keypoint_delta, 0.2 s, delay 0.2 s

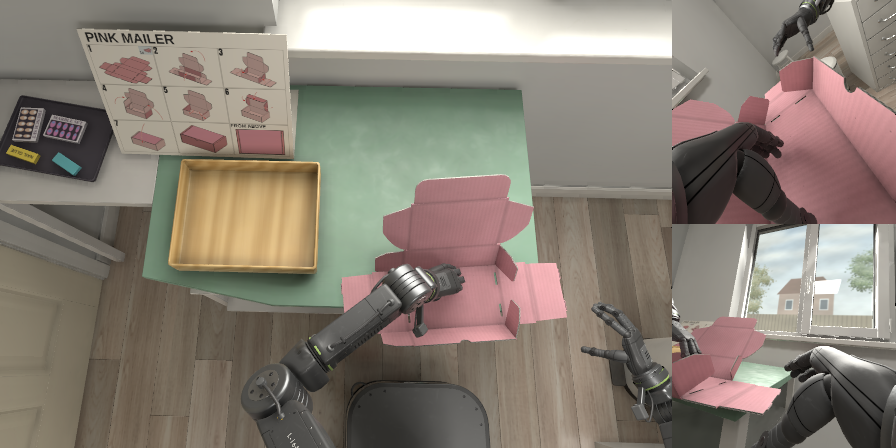R 532 1009 65, -69 55 47, 5 -60 80, 81, tips 13 -11 103, 17 89 104, 4 89 105, -10 90 102, -24 88 86. L 216 1019 147, -2 100 2, -96 -1 -29, 78, tips 14 6 103, 18 -89 104, 6 -79 107, -10 -90 102, -24 -87 86. Base. Camera 1829, 0 96 28, 100 0 0

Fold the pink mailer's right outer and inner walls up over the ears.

R492565518446419538509419521t500500500i500500500m500500500r500501500l500500500 L507439440527500447476499543t499505499i500500500m498490498r500500500l500498499 B500500500
